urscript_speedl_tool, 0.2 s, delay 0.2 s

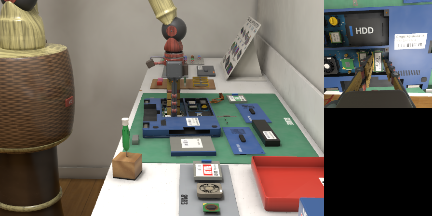R 36 472 1569, 0 100 0, 2 0 -100, 34. Base. Camera 511, 0 28 96, 100 1 0

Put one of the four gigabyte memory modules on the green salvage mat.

speedl(in_tool([0.002, 0.001, 0.003, 0.03, 0.02, 0.00]), a=5)
rq_move(216)
set_base([0.000, 0.000, 0.00])
